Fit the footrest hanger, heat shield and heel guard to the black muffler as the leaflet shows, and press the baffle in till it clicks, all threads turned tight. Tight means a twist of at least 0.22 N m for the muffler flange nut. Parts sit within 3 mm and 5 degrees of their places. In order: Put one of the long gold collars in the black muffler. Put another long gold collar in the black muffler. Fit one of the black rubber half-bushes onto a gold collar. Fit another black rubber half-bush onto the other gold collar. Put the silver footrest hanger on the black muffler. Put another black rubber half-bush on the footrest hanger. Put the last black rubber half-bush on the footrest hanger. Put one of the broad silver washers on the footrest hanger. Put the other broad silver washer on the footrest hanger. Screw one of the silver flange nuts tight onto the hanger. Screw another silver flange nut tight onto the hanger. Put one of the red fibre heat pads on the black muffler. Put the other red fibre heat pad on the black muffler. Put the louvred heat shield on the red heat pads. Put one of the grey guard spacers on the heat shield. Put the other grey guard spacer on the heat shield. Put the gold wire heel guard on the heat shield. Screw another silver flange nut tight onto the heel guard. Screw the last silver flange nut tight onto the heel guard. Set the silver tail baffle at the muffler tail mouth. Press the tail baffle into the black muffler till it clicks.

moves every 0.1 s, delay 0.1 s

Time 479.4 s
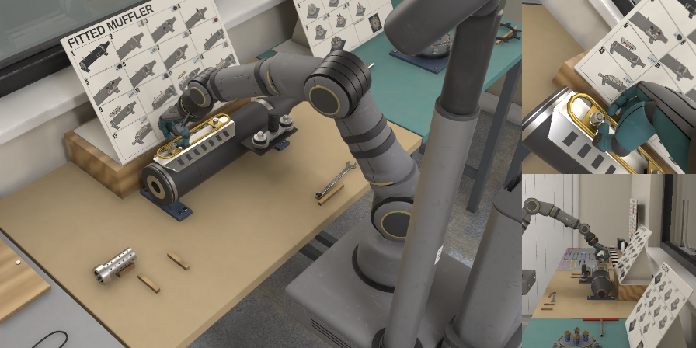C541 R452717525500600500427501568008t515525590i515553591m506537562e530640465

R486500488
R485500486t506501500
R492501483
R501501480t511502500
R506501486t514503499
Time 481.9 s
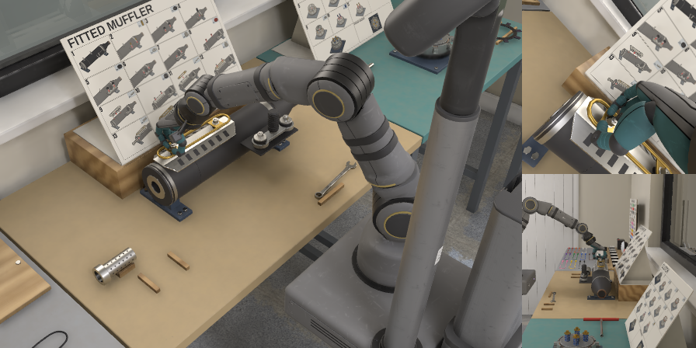C541 R452717519500600500426500568007t518526590i515554591m506537562e532639462

R518500514i499499500
R510501520t499500500
R494500517i499495499
R484500508i500499500
R486500499
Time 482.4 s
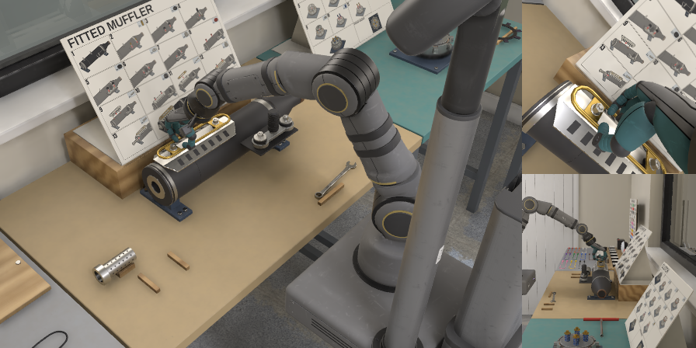C541 R455717524500600500427500568008t515525590i515554592m506537562e532639465

R488500492
R488500490
R486500490
R485500489
R496501493t508503499
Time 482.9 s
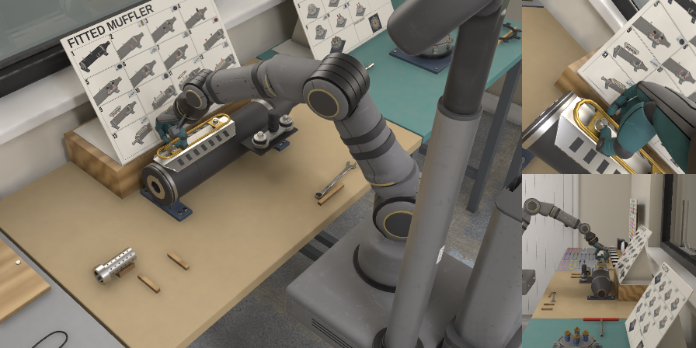C541 R451717523500600500427500568010t508523591i515554592m506537562e529641464

R506501496t510504498
R509501499t511506497
Rt506504498
Rt501500500
Rt498499501
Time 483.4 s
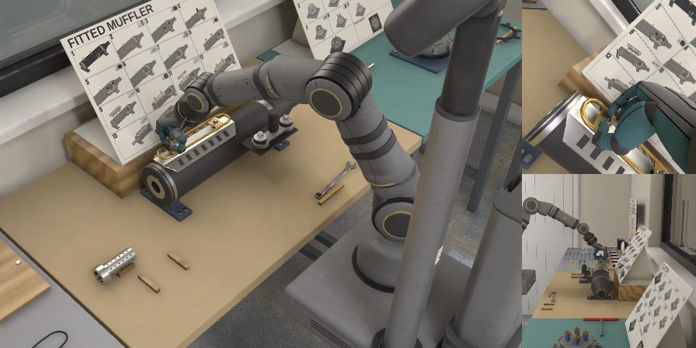C541 R452717521500600500426500568006t517527590i515554592m506537562e531639463

hold
Rt498498500i500501500
R501500501500502500500i500502500
R501500501500500500500
R501500501500484500500
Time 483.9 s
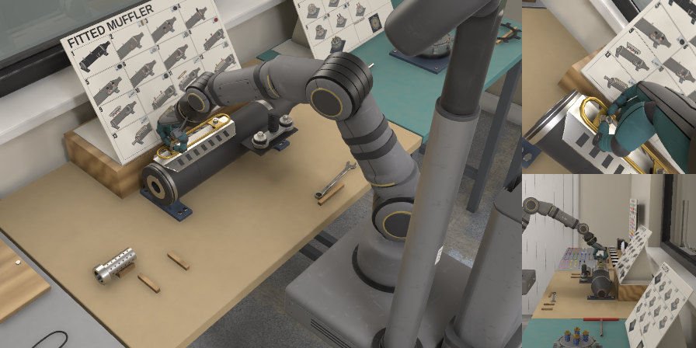C541 R452717521500600500427500568008t515525590i515554591m506537562e531639463

R500500501500465500500
R500500502500455500500
R499499502500454500500
R499498502500460501500i499501501
R499498501499465501500
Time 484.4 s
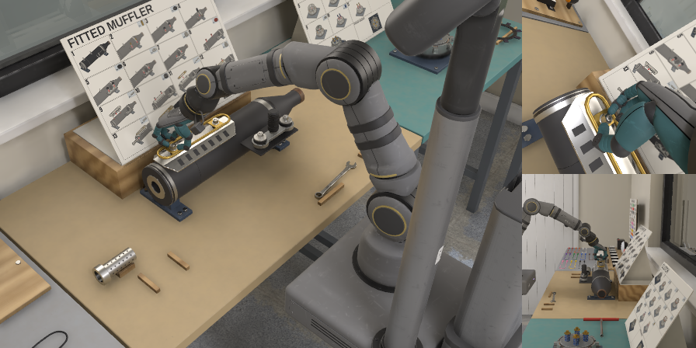C541 R452718521501600501404501528009t515524590i515555591m506537562e536640475

R500498500499472501500i500499500
R500499500499478501500t500502501i501497500e497509514
R500500501499485501500t500503499i501496498
R500501500499490500500t500501500i500498500
R501501501500495500500t500502499i500497499
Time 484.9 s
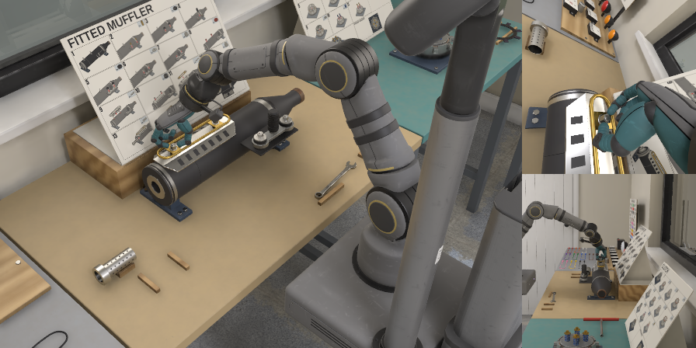C541 R452717521500600500401500486007t515526590i515553592m506537562e536644484

Rt500499501i500499501
Rt500503500i501496500
R500500500i500500501
Rt500504500i500501500
Rt500499500i500499499
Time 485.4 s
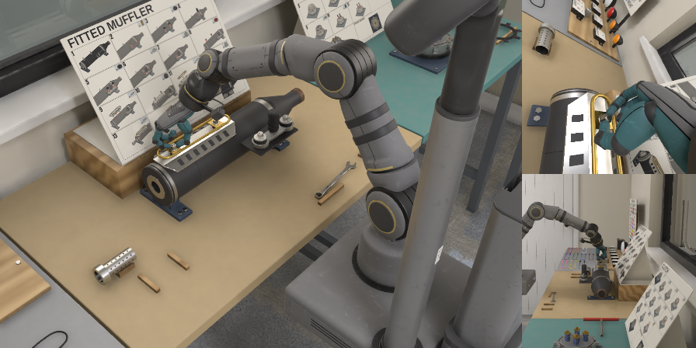C541 R452718522500600500402500482003t515529590i515552592m506537562e536645485

Rt501507496i502491495m500500499
Rt502515491i503483490m500500497
Rt503521487i504480486
Rm500500497
R501500500500506500500t503521486i504480486m500500497
R501500501500513500500
R501500501500518500500m500500497
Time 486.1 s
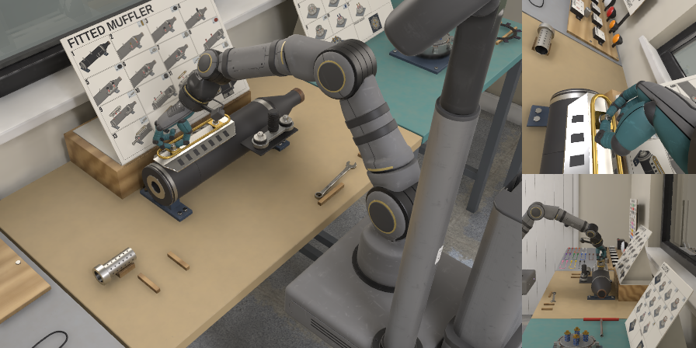C541 R452718522500600500401500484002t514529590i515550591m506537558e536645485

R501500501500520500500
R501500501500520500500
R501500501500520500500m500500498
R501500501500520500500
R501501502500520500500
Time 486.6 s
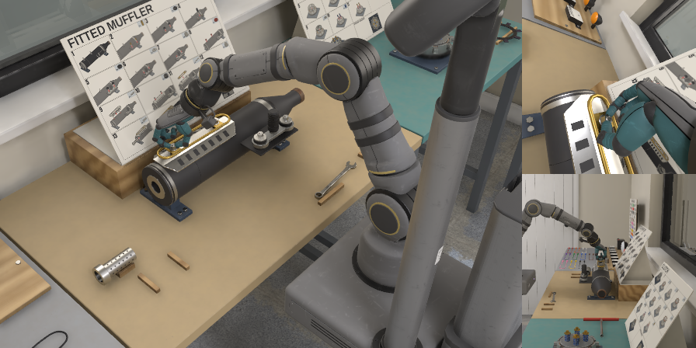C541 R452717521500600500401500513001t512530590i516550591m506537555e537641478

R501501502500520500500m500501498
R501501502500520500500
R501501501499521500500
R501501501499521500500
R501501501500521500500
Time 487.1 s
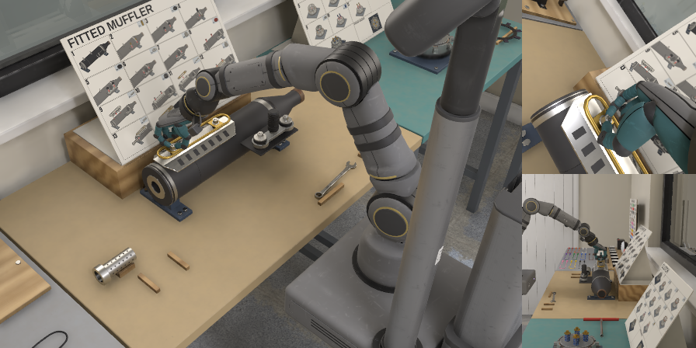C541 R452717521500600500410500543002t512530590i516550591m506538552e535639471

R501501501500520499500
R502501502500520499500t508521485
R502501502500521499500
R502501502500521500500
R502501502500521500500
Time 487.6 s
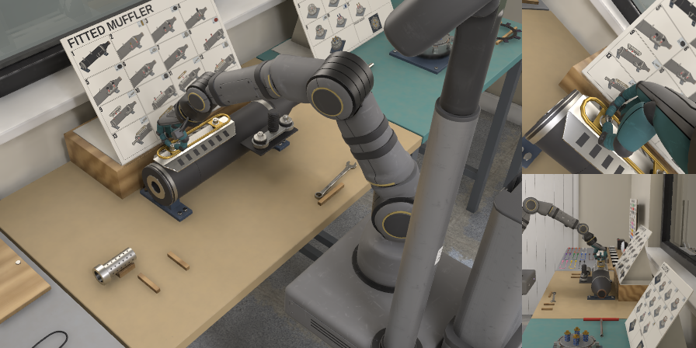C541 R452717521500600500428500569002t510530590i516550592m506538552e531639463

R502501502500521500500
R502501502500521499500
R502501502500521499500
R503500501500521499500
R503500501500521500500t512522484
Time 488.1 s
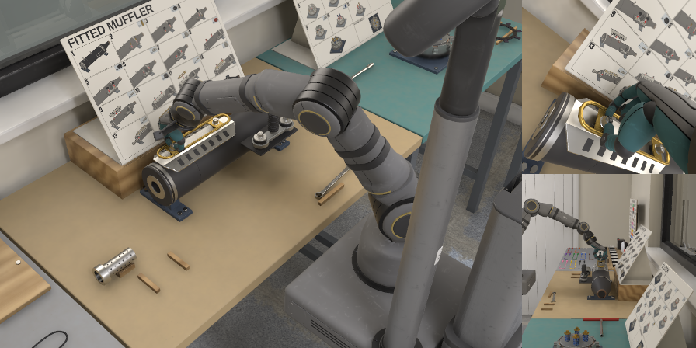C541 R452717521500600500453500588002t508529590i516550592m506538552e525642455

R503500501500521500500
R503501501500521500500
R504501501500522499500
R504501501500522499500t515522483
R504501501500522499500
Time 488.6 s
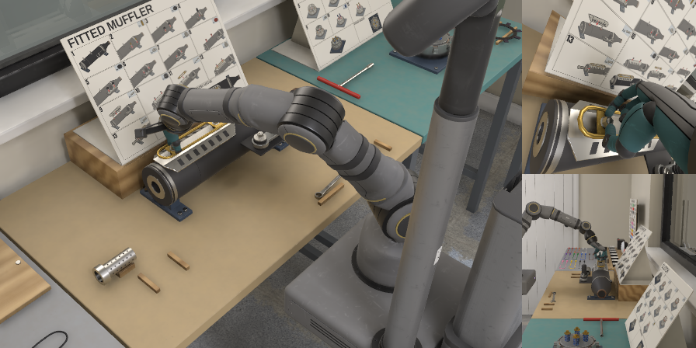C541 R451717521499600500482499598001t505530590i517549592m506538552e519647450

R504501501500521500500
R504501500499520500500t517522482
R505501500499515500500
hold
R505501500500504499500
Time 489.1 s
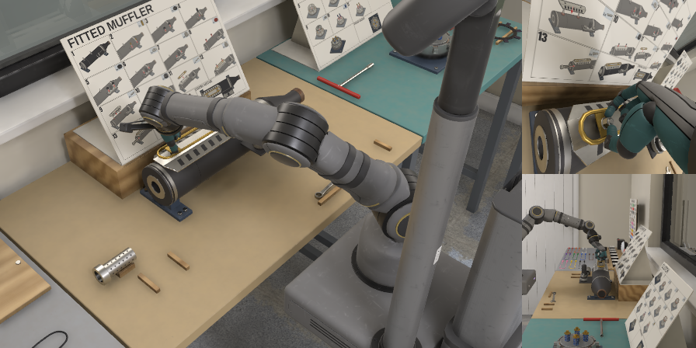C541 R451717521499600500511500599000t503530590i517548592m506538552e513653449

hold
hold
R502499500500500500500
hold
hold
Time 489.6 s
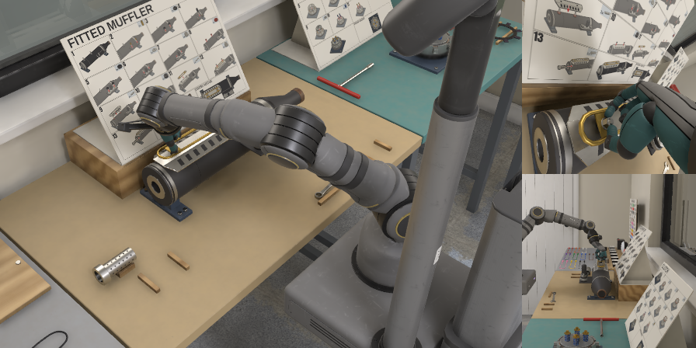C541 R451717521499600501513499599000t503530590i517548592m506538552e513654449

hold
R501499500500500500500
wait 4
R501499501500500500500
hold
hold
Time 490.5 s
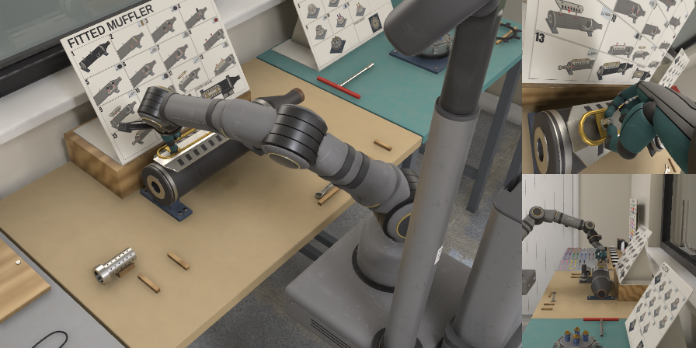C541 R451717521499600501512499599000t503530590i517548592m506538552e513654449

hold
R501500500t511515492i501487492
R503500500499503499500t503503499i500498499
R505501499499504499500t500499500i500501500
Rt500498500i500502500
Rt500497500i499503500
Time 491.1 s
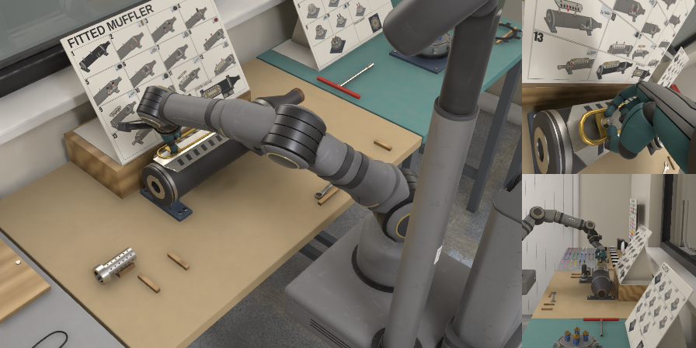C541 R451717521500600500514500599001t503530590i517549592m506538552e513654449

Rt500496500i499503500
Rt503493500i499507500m500499503
Rt507495501i498505500m500498506
Rt509498501i499503500m500499507
Rt508500501i499500500m500499506
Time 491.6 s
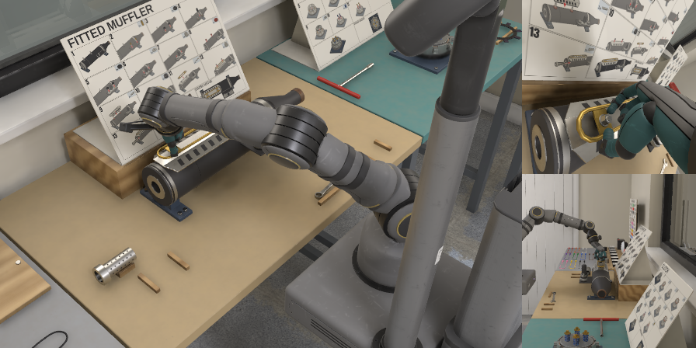C541 R452718521500600500515500599010t507523590i515556592m506536556e513654449

Rt506501500m500500504
Rm500500503
hold
R500499501
R500495501
R501485501
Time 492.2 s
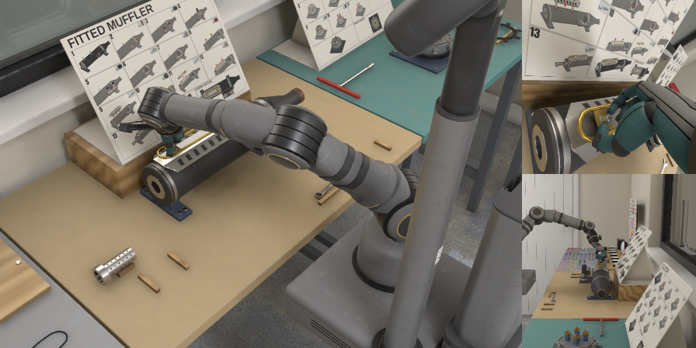C541 R452718521500600500515500599009t515524590i515555592m506536562e513654449

R501476501
R501474501
R501479501
R500487501
hold
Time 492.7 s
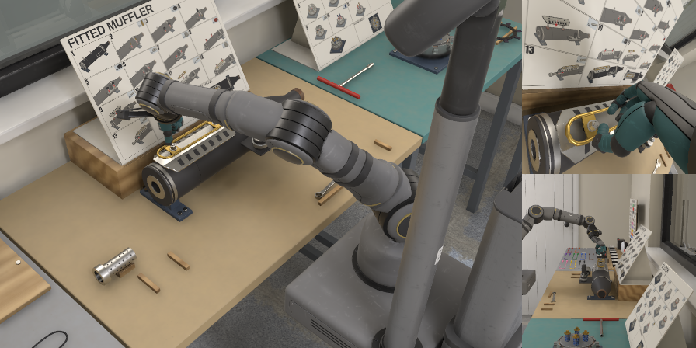C541 R452709521500600500515500599009t515524590i515555592m506536562e515652449

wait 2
Ri499500501
Rt500496506i499506507m499501507
Rt499485513i501518513m499507524
Rt499474513i502528511m499530538
Rt499472507i505524505m500548534
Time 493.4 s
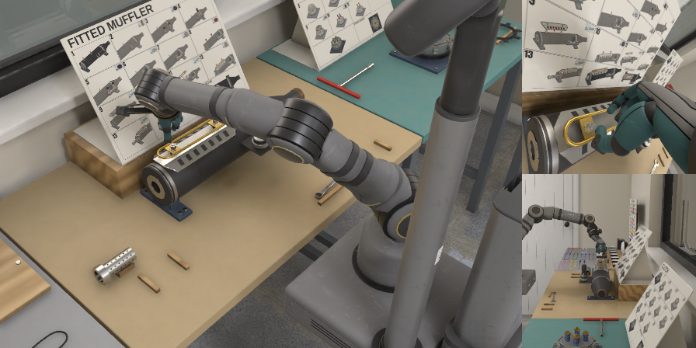C541 R452708521500600500515500599018t515519597i514563600m504537571e515651450

Rt499480501i502513501m501545519
Rt499490499i504506499m501526504
Rt499496499m501512500
hold
hold
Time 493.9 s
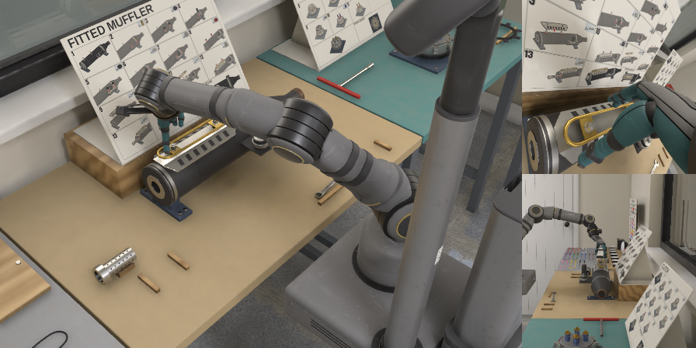C541 R452708521500600500515500599081t513491604i519586605m505587605e515651450

R495500490501495498500t500507501i500498500m500496500
R490500479501490495500t500513501i500493500m500490500
R484500468502485493500t500515501i500491500m500489500
R482500463503483493500t500512500m500489500
R481501461503482492500t500504500i500493499m500490500
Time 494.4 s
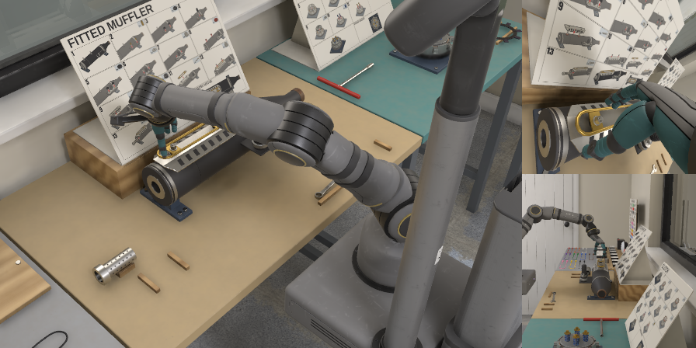C541 R449708515505600502504498600066t513502605i520578606m506581606e515652447

R481503460503482492500t500503500i500498500m500495500
R481508460502482492500i500497500m500496500
R481511460502482492500t500504500i500501500m500499500
R481516460503482492500t500513499i500495500m500495499
R481519460503482492500t499500500i500498500m500499500
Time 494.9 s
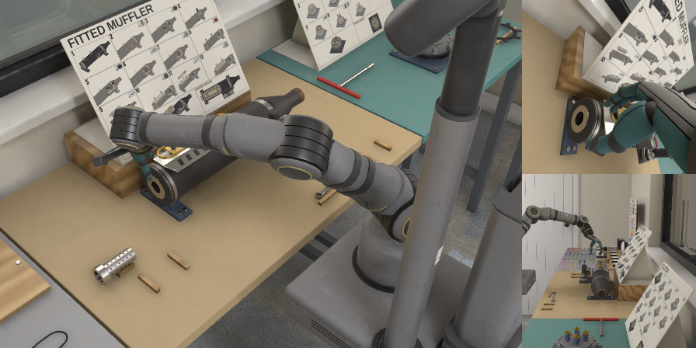C541 R440710497516598509476495597052t513508605i520573606m506572606e515653441

R481523460503482492500t500497500
R481526461502482492500m500501500
R481528460502482492500t500497500
R481528460502482492500
R481527460503482492500
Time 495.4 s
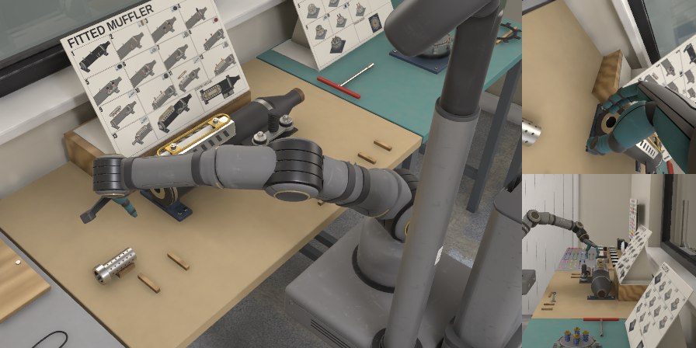C541 R432721478524595520449496586049t513509605i520570606m506570605e512660435

R482526462503483493500
R485523467502485494500
R488518474501488495500
R493511485
R497505494500497499500
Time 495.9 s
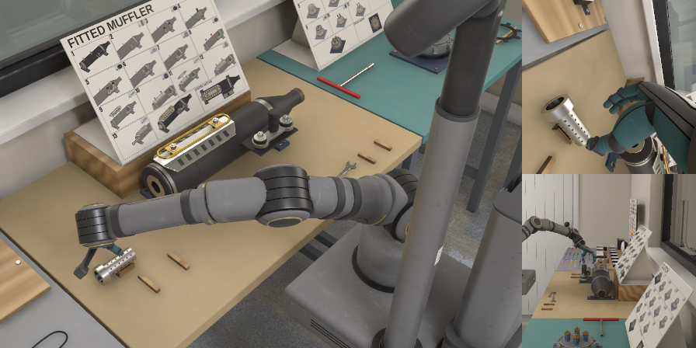C541 R424732462529591530429499570050t513508605i520570606m506571605e507670431

hold
hold
hold
R500509501
R501518501
R501525500
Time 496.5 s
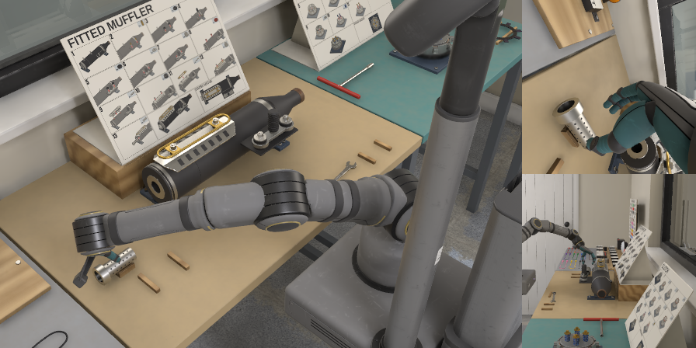C541 R423734461529591531427500568050t513508605i520570606m506571605e507671431

R501525500
R501522501500499500500
R500519501
R501512501
hold
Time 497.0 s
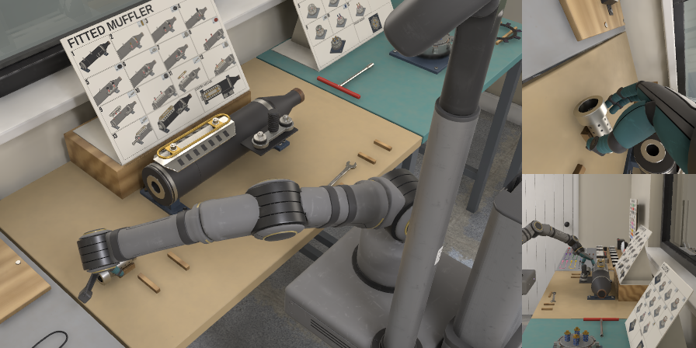C541 R423745461529590531427500568050t513508605i520570606m506571605e505676430

hold
R500499501t500502500i500499500m500497500
Rt500505500i500497500m500495500
Rm500495500
Rt500504500i500496500m500495500
Rt500504500i500495500m500495500
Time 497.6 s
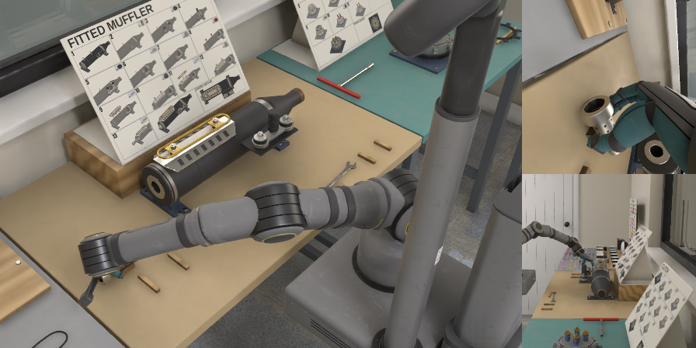C541 R423746461529591531427500568043t513512605i520568606m506566605e505677430

Rt500504500i500495500m500495500
Rt500504500i500494500m500495500
Rt500504500i500493500m500495500
Rt500505500i500493500m500495500
Rt500505500i500493500m500495500
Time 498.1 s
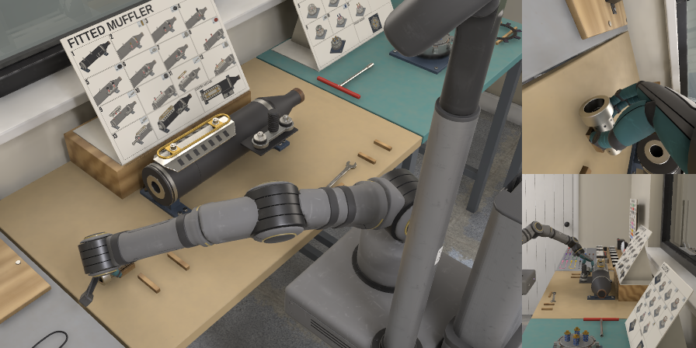C541 R423746461529591531427500568030t513517605i520560606m505559605e505677430

Rt500500499i500493500m500500499
Rt500508498i500495498m500497498
Rt501522494i499491496m499491496
Rt503533488i498486494m499486495
Rt504534487i497484494m499485494
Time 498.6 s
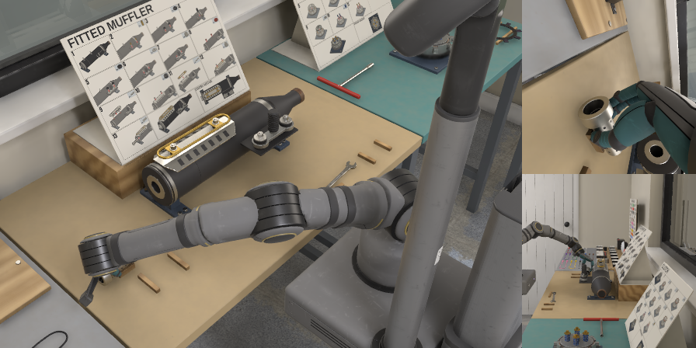C541 R423746461529591531427500568025t513519604i520555605m505557604e505677430

Ri497483494m500484494
Rt504532487
hold
hold
R501491504
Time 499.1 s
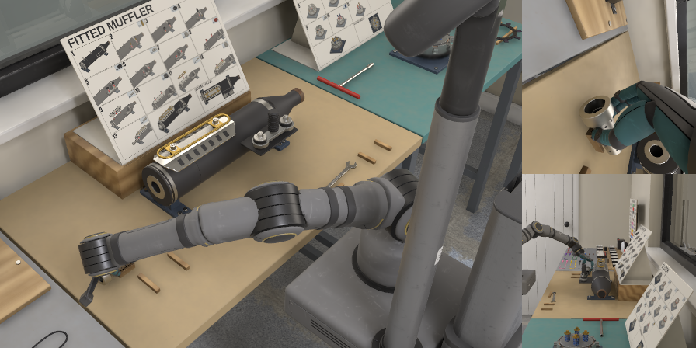C541 R423746461529590531427500568023t513520604i520555605m506557605e505677430

R502484511
R505481526499500501500
R508484540
R509487550
R510489553499500501500
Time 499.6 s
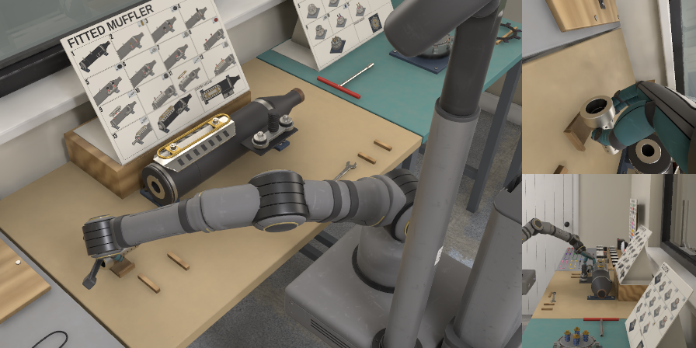C541 R424741468528591531427500568023t513521604i520555605m507557605e506671432

R510489553
R510489552
R509490548499500501500
R508491540
R506494526
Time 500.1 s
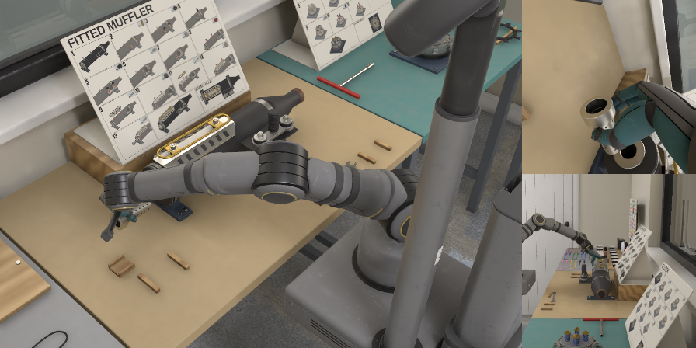C541 R429736491527592530426500568023t513521604i520555605m507557605e507664441

hold
hold
hold
R500500501501501499500
R500501502505501496500
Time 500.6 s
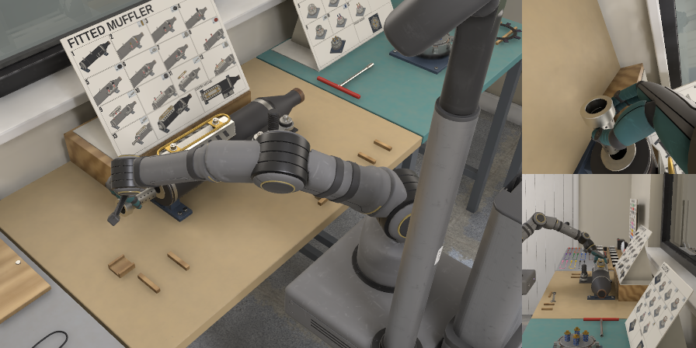C541 R430735498527592529426500568023t513521604i520555605m507557605e508662443

R501502502508502493500
R503501503507501493500t505532487m498484493
R504500505
R505500506
R506500506e501500496
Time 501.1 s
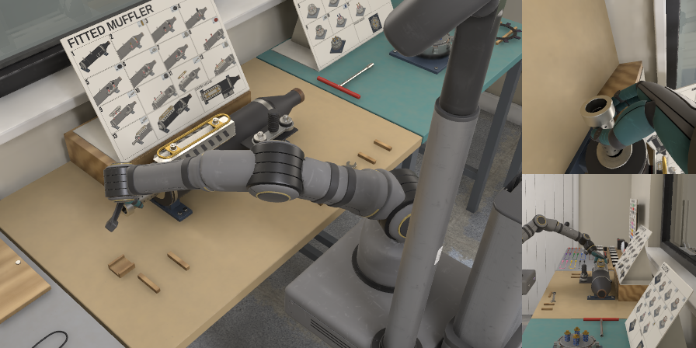C541 R431735499534587536428500569023t514520604i520555605m506556605e506666442

R505499505e501499496
R505499505e501498498
R506499507
R508500508
R501500500
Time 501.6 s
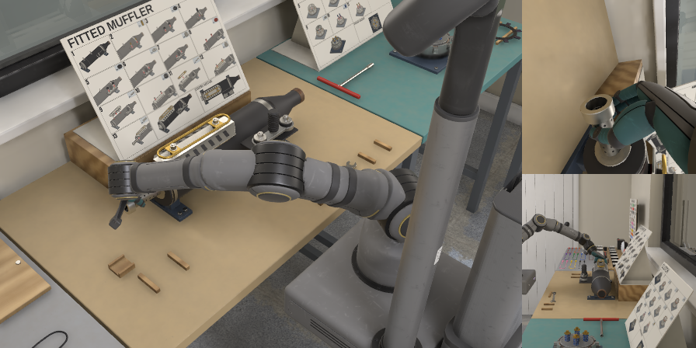C541 R432735500534587536427500568023t517521604i520556605m506556605e506665442

R500500499t499531487
hold
hold
hold
hold
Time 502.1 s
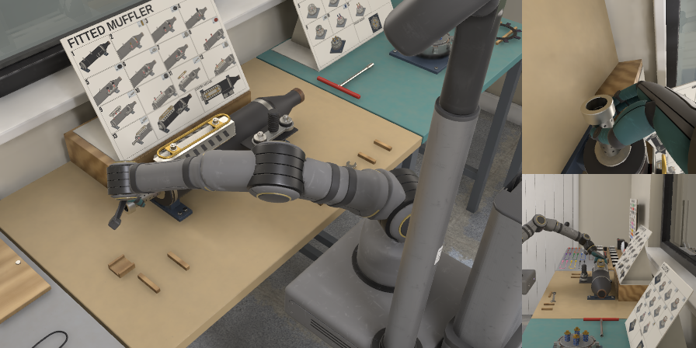C541 R432735500534587536427500569023t516521604i520556605m505556605e506666442

R499500499
R497500496
R495500494t499531487m499485494
R494499494
R496499496
hold
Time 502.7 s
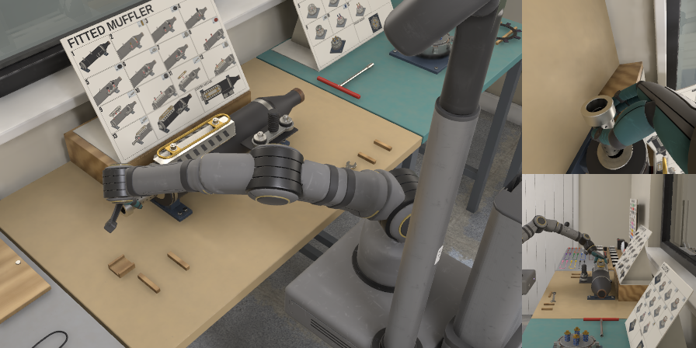C541 R430735498534587536428500569023t513521604i519556605m505557605e505667442

hold
hold
hold
R502500502501499500500
R503500503501498499500
R504499504501498499500
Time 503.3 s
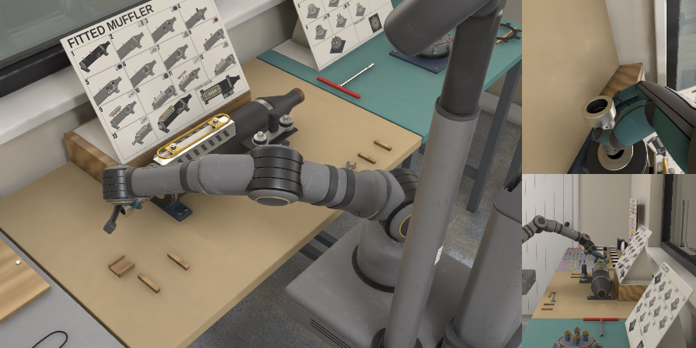C541 R430736498534587537427500568023t512521604i519556605m505557605e505668441

R505499505
R505499505
R505499505
R505499505
R505499506
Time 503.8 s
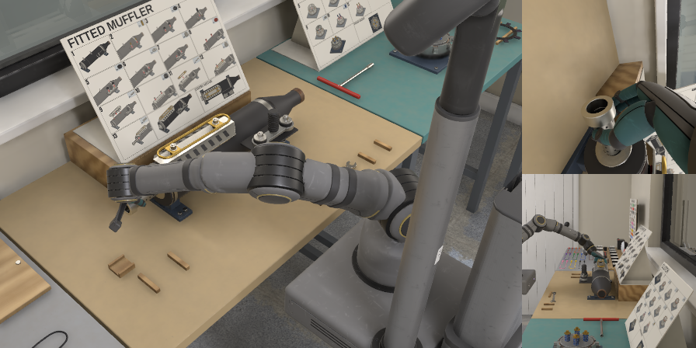C541 R432736500534586538426500567023t512521604i519556605m505557605e506666441

R505499506
R506500506
R506499506
R505499506
R505499506
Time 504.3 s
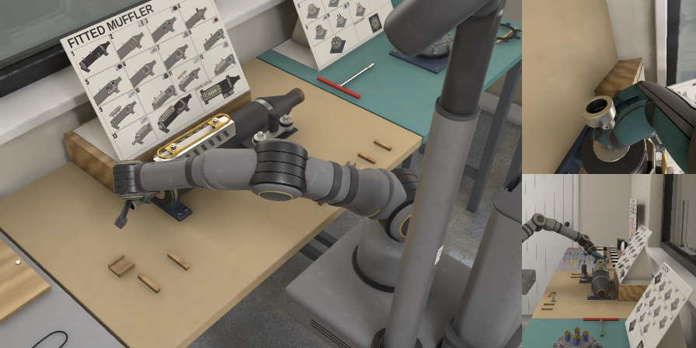C541 R434736502534586538426500567023t512521604i519556605m505557605e507665441

R505499506
R505499506
R505500506
R505500505
R505499505
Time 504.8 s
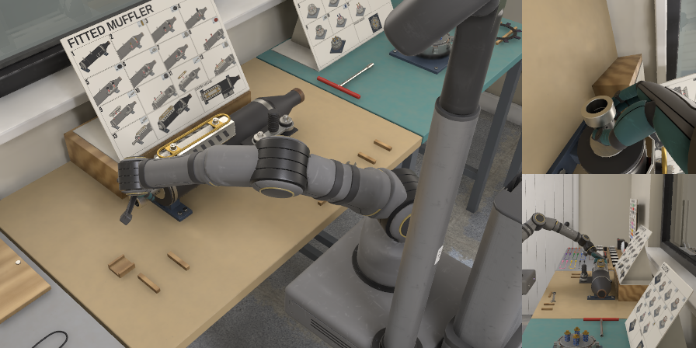C541 R436736505534586538426500567023t512521604i519556605m505557605e507663442

R505499505
R504499505
hold
hold
hold
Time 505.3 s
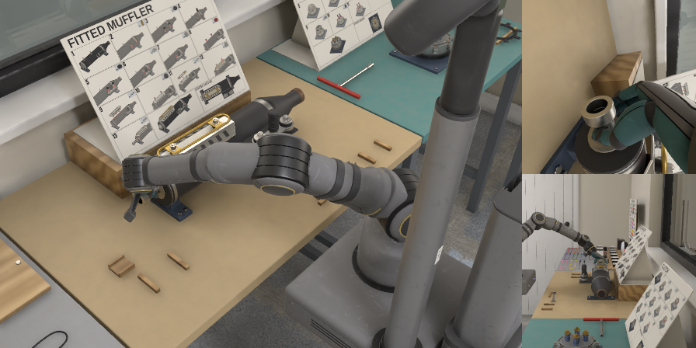C541 R438736506534586538426500567023t512521604i519556605m505557605e508662442

Rt502520494i499489497m500490496
Rt500503500i500498500m500498500
Rt500499500i500501500m500501500
Rt500499500i500502500m500501500
Rt500499500i500502500m500502500
Rt500498500i500502500m500502500
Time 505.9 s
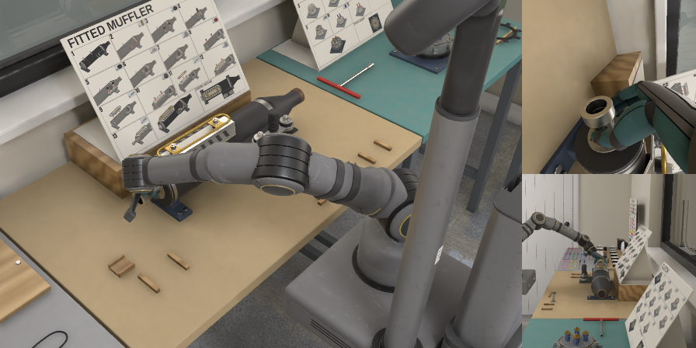C541 R438735506534586538426500567028t512518605i520558606m505559606e508662442

Rt500494500i500507500m500507500
Rt500490500i500512500m500512500
Rm500510500
hold
hold
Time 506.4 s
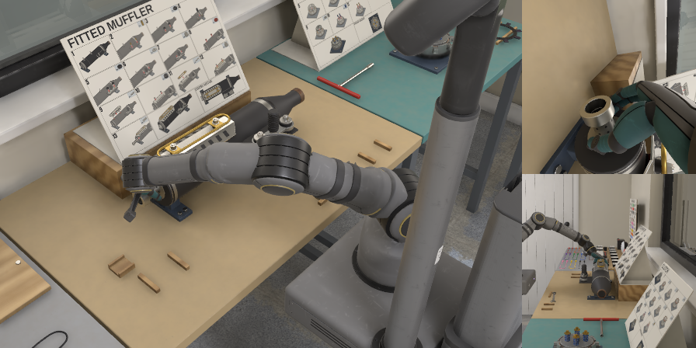C541 R438735506534586538426500567048t512509605i520569606m505570606e508662442

hold
hold
hold
Rt501500500
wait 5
R499500499501500499500
R495500494504500496500
R491500490508500493500
R488501487510500491500
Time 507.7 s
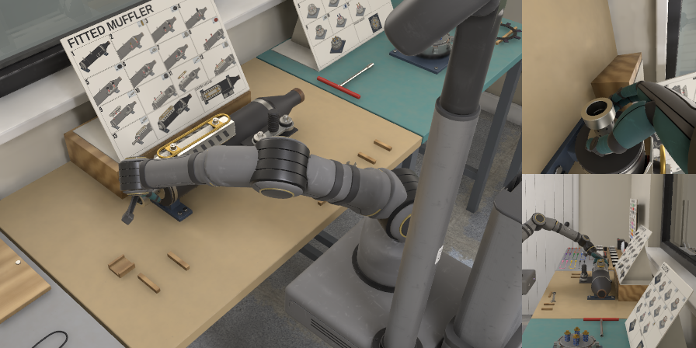C541 R437735505537584540426500567051t513508605i520570606m505571606e507664442

R487501486511500491500
R487501486511500490500
R488501486511501490500
R489501488510501491500
R492501490507500494500
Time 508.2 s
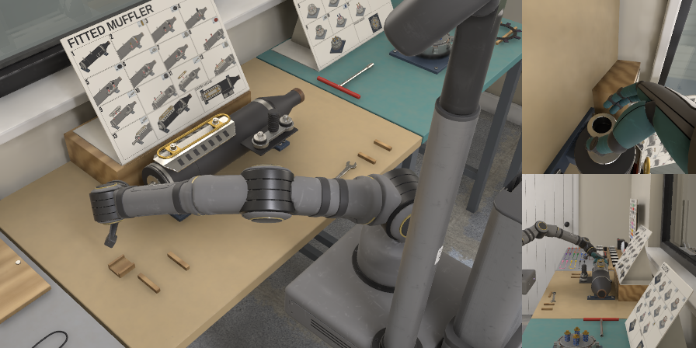C541 R431735499549569553427500568051t513508605i520570606m505571606e502676440

R496501495504500497500
hold
hold
Rt500504500i500497500m500495500
Rt500510500i500492500m500490500
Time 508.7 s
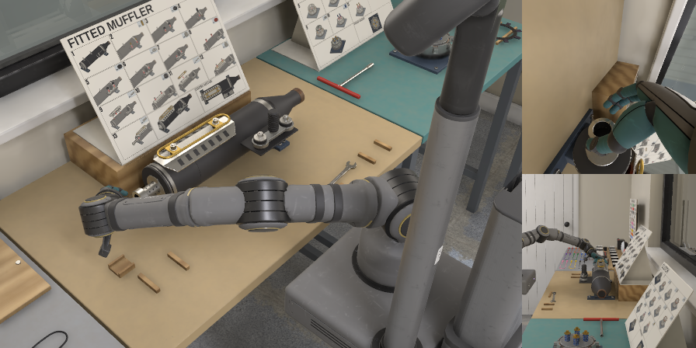C541 R429736497552565556427500568051t513508605i520570606m505571606e500682440

Rt500512500i500489500m500488500
Rt500510500i500493500m500494500
Rt500504500i500494500m500495500
Ri500497499m500498499
Rt500508498i500493498m500493498
